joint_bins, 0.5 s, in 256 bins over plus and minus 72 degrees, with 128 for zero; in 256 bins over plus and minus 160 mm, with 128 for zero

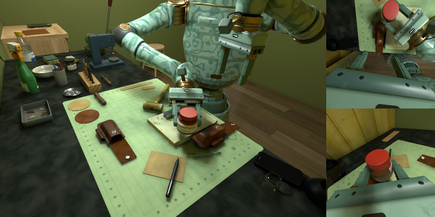R joints 89 39 -104 109 13 -73 -59, 649 -130 90, 93 15 -34, 16 -99 0, 60. L joints 103 -2 -65 62 132 -142 -117, 579 -23 225, 1 -1 -100, -81 -59 0, 72. Torso joints 206. Camera 1078 -140 421, -82 -13 -56, -17 98 3

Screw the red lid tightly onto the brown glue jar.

129 121 134 95 144 121 133 115 128 133 126 135 132 127 131 168 128
